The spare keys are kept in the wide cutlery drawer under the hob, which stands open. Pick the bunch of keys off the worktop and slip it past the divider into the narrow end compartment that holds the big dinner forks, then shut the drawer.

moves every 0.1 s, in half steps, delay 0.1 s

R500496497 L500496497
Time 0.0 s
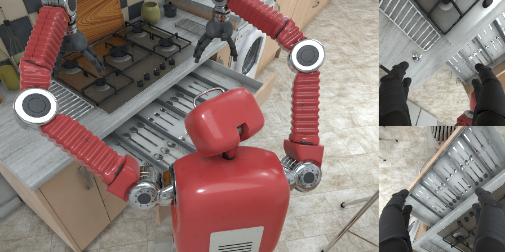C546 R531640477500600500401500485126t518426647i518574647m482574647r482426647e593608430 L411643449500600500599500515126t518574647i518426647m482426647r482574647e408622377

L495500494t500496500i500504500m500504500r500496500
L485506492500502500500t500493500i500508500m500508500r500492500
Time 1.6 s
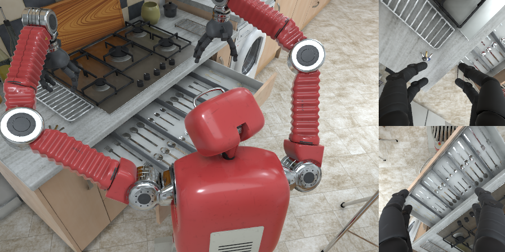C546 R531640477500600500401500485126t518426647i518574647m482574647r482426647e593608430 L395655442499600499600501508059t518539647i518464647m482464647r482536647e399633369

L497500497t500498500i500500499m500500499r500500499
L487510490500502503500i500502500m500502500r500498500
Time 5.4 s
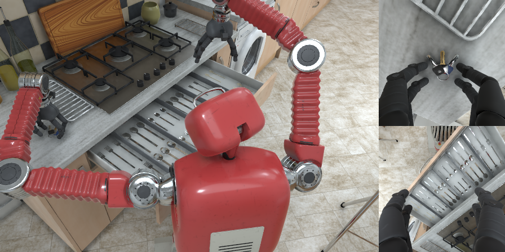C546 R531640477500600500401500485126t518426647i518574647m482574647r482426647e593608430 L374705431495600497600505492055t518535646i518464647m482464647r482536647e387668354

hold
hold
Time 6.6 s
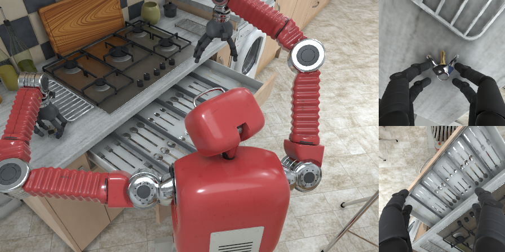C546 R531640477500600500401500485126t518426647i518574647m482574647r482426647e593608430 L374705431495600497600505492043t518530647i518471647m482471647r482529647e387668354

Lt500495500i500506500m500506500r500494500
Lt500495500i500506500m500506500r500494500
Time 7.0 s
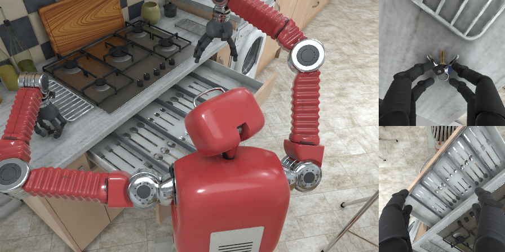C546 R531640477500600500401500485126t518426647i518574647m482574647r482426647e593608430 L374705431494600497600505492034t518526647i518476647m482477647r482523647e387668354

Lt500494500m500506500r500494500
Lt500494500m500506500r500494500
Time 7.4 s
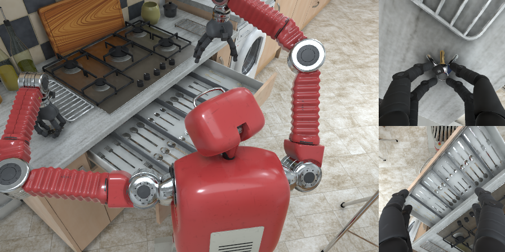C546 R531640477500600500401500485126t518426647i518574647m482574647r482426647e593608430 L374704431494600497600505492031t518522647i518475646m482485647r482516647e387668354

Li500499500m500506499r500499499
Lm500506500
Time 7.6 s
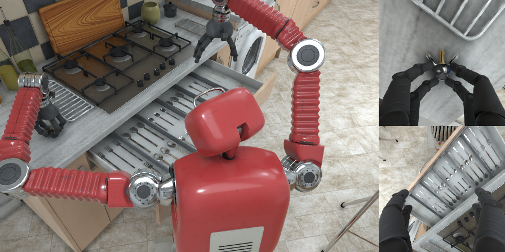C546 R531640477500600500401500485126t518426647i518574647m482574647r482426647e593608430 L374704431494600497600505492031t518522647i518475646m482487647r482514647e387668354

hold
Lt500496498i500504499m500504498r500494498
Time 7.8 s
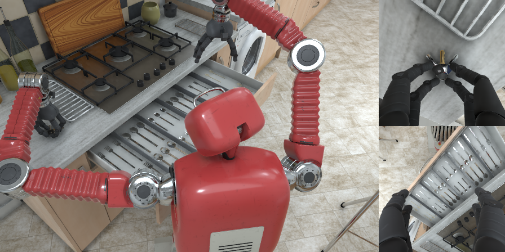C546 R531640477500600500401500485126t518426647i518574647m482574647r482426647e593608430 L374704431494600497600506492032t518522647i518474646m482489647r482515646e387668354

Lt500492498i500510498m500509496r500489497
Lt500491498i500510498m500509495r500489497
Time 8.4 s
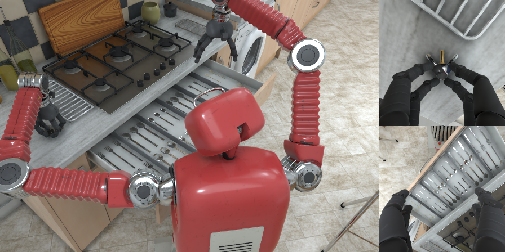C546 R531640477500600500401500485126t518426647i518574647m482574647r482426647e593608430 L374704431494600497600505492030t519521647i518476646m482488647r482512646e387668354

L502472499
L500456497
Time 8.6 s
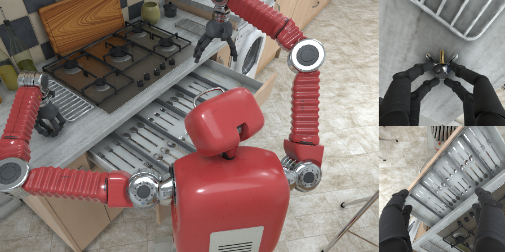C546 R531640477500600500401500485126t518426647i518574647m482574647r482426647e593608430 L374702431494600497600505492030t519521647i518476646m482488647r482512646e387667355

L500448497
L500446497
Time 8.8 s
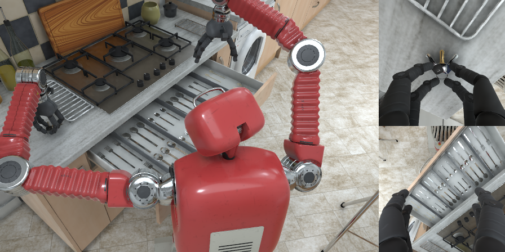C546 R531640477500600500401500485126t518426647i518574647m482574647r482426647e593608430 L374698431494600497600505492030t519521647i518476646m482488647r482512646e387666355

L502460499
L500480500
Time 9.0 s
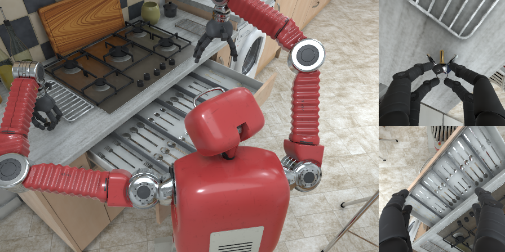C546 R531640477500600500401500485126t518426647i518574647m482574647r482426647e593608430 L374692431494600497600505492030t519521647i518476646m482488647r482512646e388664357

hold
hold
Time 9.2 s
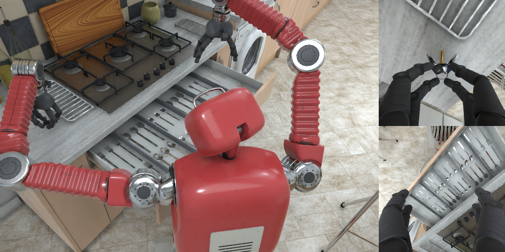C546 R531640477500600500401500485126t518426647i518574647m482574647r482426647e593608430 L374692431494600497600505492030t519521647i518476646m482488647r482512646e388663357

R503498497 L504498499
R517508501504496502500t500504500i500496500m500496500r500504500e532506507 L523496502
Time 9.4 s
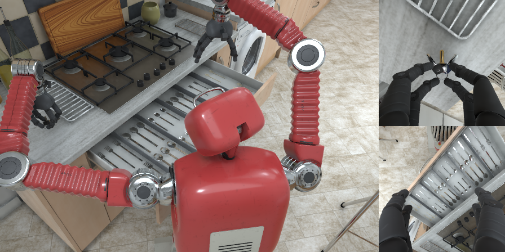C546 R531640477500600500401500485126t518426647i518574647m482574647r482426647e593608430 L374692431494600497600505492030t519521647i518476646m482488647r482512646e388663357

R535522504510492505500t500507500i500493500m500493500r500507500e567512511 L544494505500504500500
R557536509513488510500t500510500i500490500m500490500r500510500 L570492509500506500500
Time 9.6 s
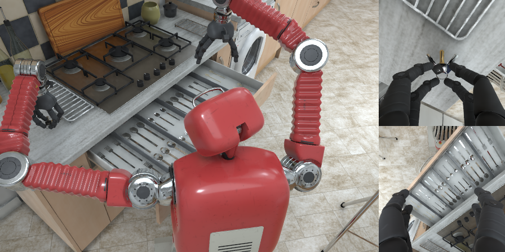C546 R535643478499600503402499482123t518430647i518570647m482570647r482430647e600609431 L378692431494600497599505490030t519521647i518476646m482488647r482512646e388663357

R572548510518486511500t500510500i500490500m500490500r500510500 L588490512502508499500
R580556511520484512500t500509500i500490500m500490500r500510500e630542505 L603490510500508497500
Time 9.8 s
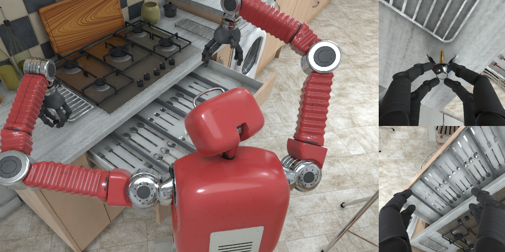C546 R542648479494599509403496477110t518437647i518563647m482563647r482437647e613611431 L388691433494600498599505488030t519521647i518476646m482488647r482512646e388663358

R581560512522482513500t500507500i500490500m500490500r500510500 L609492508500508497500
R578564515522482513500t500505500i500489500m500489500r500511500 L609496505502510496500e505478512
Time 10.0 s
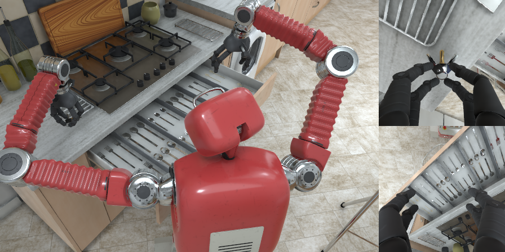C546 R551655481488598517405494470099t518442647i518557647m482557647r482443647e627617432 L400690434495600498599505485030t519521647i518476646m482488647r482512646e388661360

R580568514520482512500t500505500i500489500m500489500r500511500 L609498499502510496500
R578566512520482512500t500506500i500489500m500489500r500511500 L607496490500508497500
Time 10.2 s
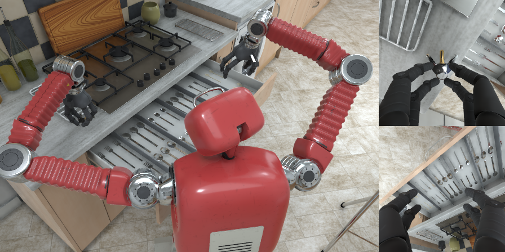C546 R559663483482595524407492463089t518445647i518550647m482550647r482450647e640624430 L412690434495600499598504481030t519521647i518476646m482488647r482512646e389658362

R574572513520482512500t500507500i500489500m500489500r500511500e602574469 L606502483500508497500
R573576515522482513500t500508500i500489500m500489500r500511500e595578461 L605504472502510496500
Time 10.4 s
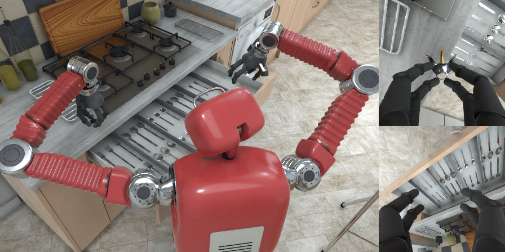C546 R568671485476592530411491456079t518449647i518544647m482544647r482456647e651632426 L424691433496600499597504478030t519521647i518476646m482488647r482512646e390656364

R568574513522482513500t500508500i500489500m500489500r500511500e586582459 L598510461502510496500
R566578513520482512500t500509500i500495500m500495500r500505500e577586455 L590530458499510496500
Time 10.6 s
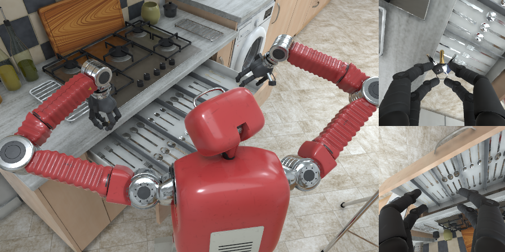C546 R575680487469588536415490449067t518454647i518538647m482538647r482462647e661641422 L435692429497600499596503474030t519521647i518476646m482488647r482512646e390655365

R563582512520484512500t500509500i500495500m500495500r500505500e568588450 L577552461499508496500
R556586513520484512500t500509500e560588447 L559574468502508496500
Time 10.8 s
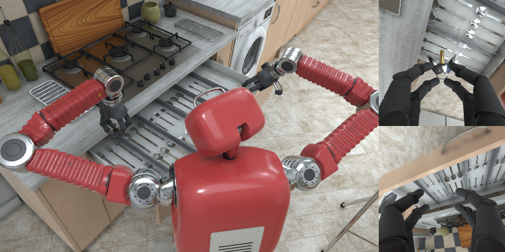C546 R580687488464585539418491444061t518458647i518535647m482535647r482465647e665646419 L442696425497600499596503471030t519521647i518476646m482488647r482512646e390654366

R552588511522482513500t500505500e550584445 L546590474502510496500
R546592511522482513500t500501499i500498499m500498499r500502499e540572445 L533598480499510496500
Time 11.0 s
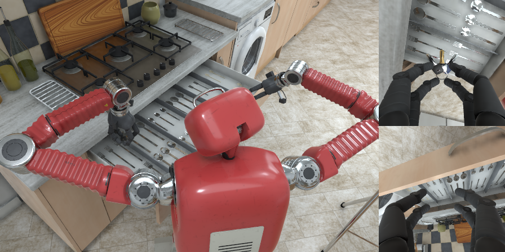C546 R587699491455578544423492436053t518465647i518533647m482533647r482467647e674660410 L449708422498600500594502467030t519521647i518476646m482488647r482512646e390657367

R540598510522482513500t500502500i500500499m500500499r500500499 L522604486499508496500
R532598510522482513500t500502500 L515604490
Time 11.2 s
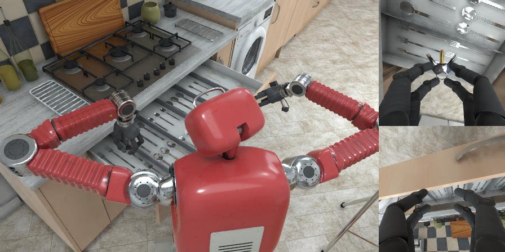C546 R591710492448572546428494430052t518465647i518532646m482532646r482468646e678667405 L452720420499600499593500464030t519521647i518476646m482488647r482512646e389660368

R526598509520484512500i500501500m500501500r500499500 L511602491502502499500
R516588507519486510500 L506590495e500520513
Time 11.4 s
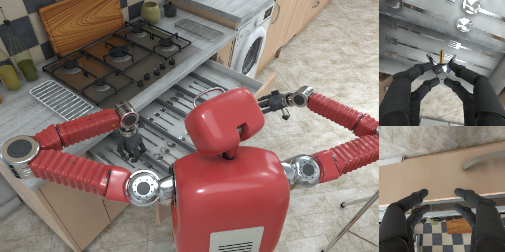C546 R594721493442566548433496426050t518466647i518533646m482533646r482467646e679672401 L453732419500600499593500463030t519521647i518476646m482488647r482512646e389664369

R507572505516486510500 L503574497
R503554503512490508500 L502554499
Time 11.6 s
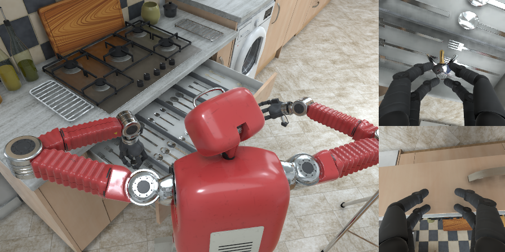C546 R594728494438562549437498423051t518467647i518533646m482533646r482467646e679673401 L453738419500600499593500463030t519521647i518476646m482488647r482512646e389665370

R501538502508494504500 L502538499
R500518500 L499518498
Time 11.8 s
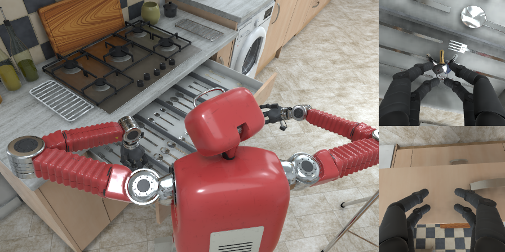C546 R595734494435558549440500420051t518467647i518533646m482533646r482467646e679675402 L453745419500600499593500463030t519521647i518476646m482488647r482512646e389667372

hold
hold
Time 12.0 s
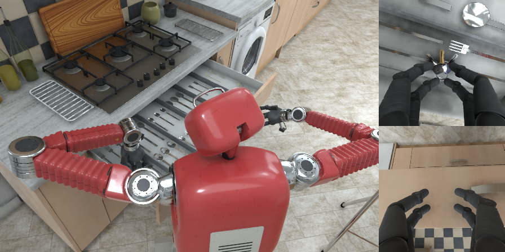C546 R595735494435558549440500420051t518467647i518533646m482533646r482467646e679675402 L453746419500600499593500463030t519521647i518476646m482488647r482512646e389667372

L502496499
hold
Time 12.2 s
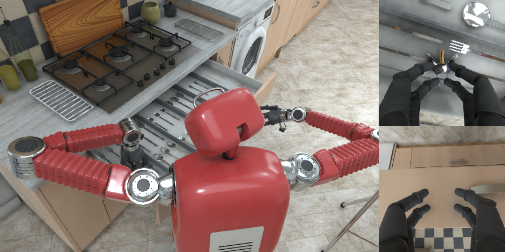C546 R595735494435558549440500420051t518467647i518533646m482533646r482467646e679675402 L453746419500600500593500463030t519521647i518476646m482488647r482512646e389667372

hold
R500494497
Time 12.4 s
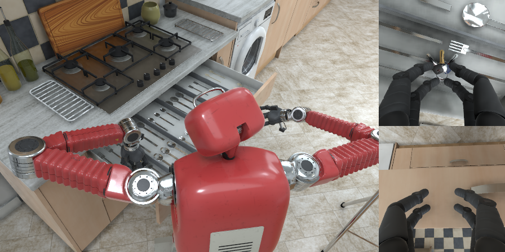C546 R595735494435558549440500420051t518467647i518533646m482533646r482467646e679675402 L453746419500600500593500463030t519521647i518476646m482488647r482512646e389667372

hold
R500494497501500502500
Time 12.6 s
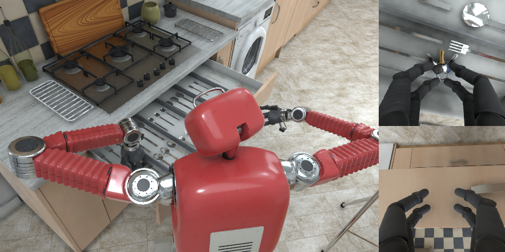C546 R595735494435558549440500420051t518467647i518533646m482533646r482467646e679675402 L453746419500600500593500463030t519521647i518476646m482488647r482512646e389667372

hold
R500498500
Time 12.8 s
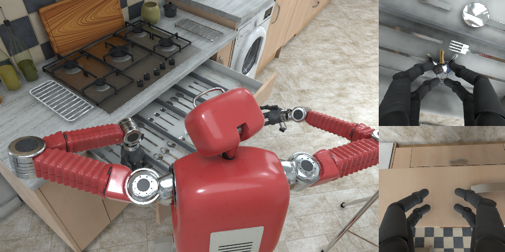C546 R595734494434557549440500420051t518467647i518533646m482533646r482467646e679675402 L453746419500600500593500463030t519521647i518476646m482488647r482512646e389667372

R500498500
L500500500
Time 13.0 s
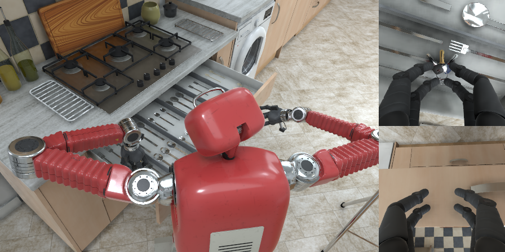C546 R595735494434557549440500420051t518467647i518533646m482533646r482467646e679675402 L453746419500600500593500463030t519521647i518476646m482488647r482512646e389667372

L500504500
L499508498
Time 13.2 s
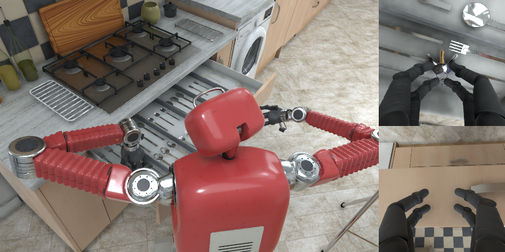C546 R595734494434557549440500420051t518467647i518533646m482533646r482467646e679675402 L453747419500600500593500463030t519521647i518476646m482488647r482512646e389667372

L500510497
L502508499
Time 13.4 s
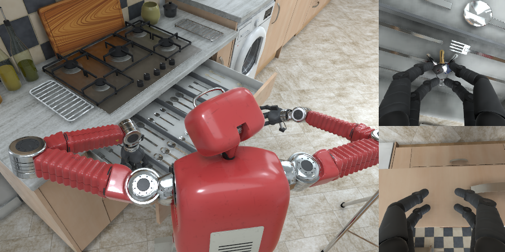C546 R595734494434557549440500420051t518467647i518533646m482533646r482467646e679675402 L453748419500600499593500463030t519521647i518476646m482488647r482512646e389668373

L500508500
L500508500
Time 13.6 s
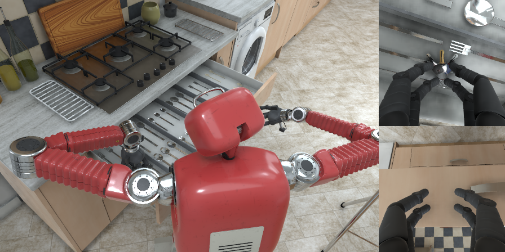C546 R595734494434557549440500420051t518467647i518533646m482533646r482467646e679675402 L453749419500600500593500463030t519521647i518476646m482488647r482512646e389668373

L499496498
L499496498
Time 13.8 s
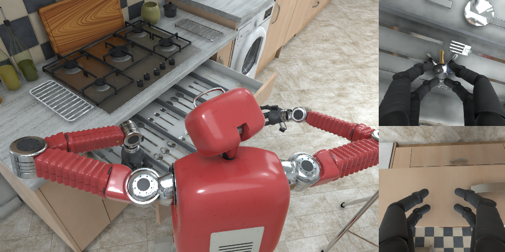C546 R595735494434557549440500420051t518467647i518533646m482533646r482467646e679675402 L453749419500600500593500463030t519521647i518475646m482488647r482512646e389668373

hold
hold
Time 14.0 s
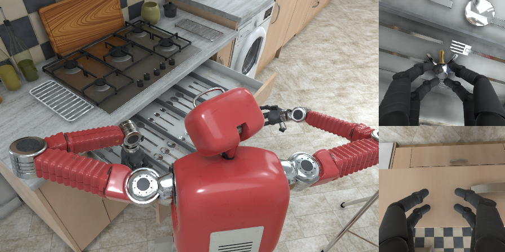C546 R595734494434557549440500420051t518467647i518533646m482533646r482467646e679675402 L453749419500600500593500463030t519521647i518475646m482488647r482512646e389668373

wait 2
Lm500510496r500492497
Lt500499499i500503499m500500498r500501499
Lt500509500i500495500m500486500r500515501
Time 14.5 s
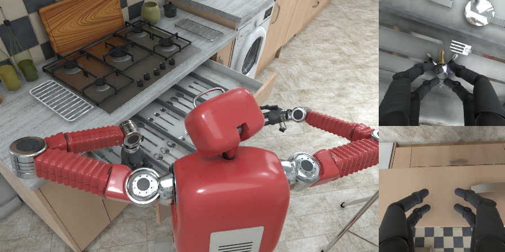C546 R595734494434557549440500420051t518467647i518533646m482533646r482467646e679675402 L453749419500600500593500463030t519521647i518475646m482488647r482512646e389668373

Lt500513500i500490500m500478500r500522501
Lt500513500i500489501m500479501r500521501
